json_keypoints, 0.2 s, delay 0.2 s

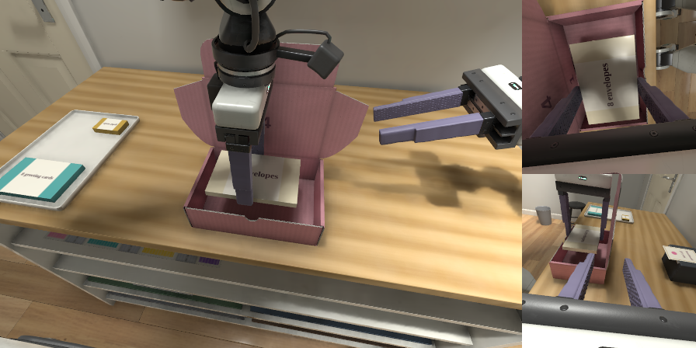R 488 -126 155, -1 94 -34, 100 1 0, 50. L 407 75 92, 1 0 -100, -100 -1 -1, 95. Base. Head 10 48. Camera 148 14 382, 66 12 -74, 17 -98 0
{"right": {"points": [489.9, -238.5, 196.5, 453.3, -126.2, 155.4, 523.5, -125.3, 155.3]}, "left": {"points": [405.4, 74.9, 211.8, 349.5, 74.8, 91.0, 464.8, 76.2, 92.7]}, "base": [0.0, 0.0, 0.000], "head": [0.174, 0.836]}

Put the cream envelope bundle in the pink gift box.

{"right": {"points": [489.8, -238.5, 196.5, 453.2, -126.2, 155.3, 523.4, -125.3, 155.2]}, "left": {"points": [410.4, 71.2, 202.4, 355.9, 70.8, 81.6, 468.1, 71.3, 83.2]}, "head": [0.172, 0.833]}
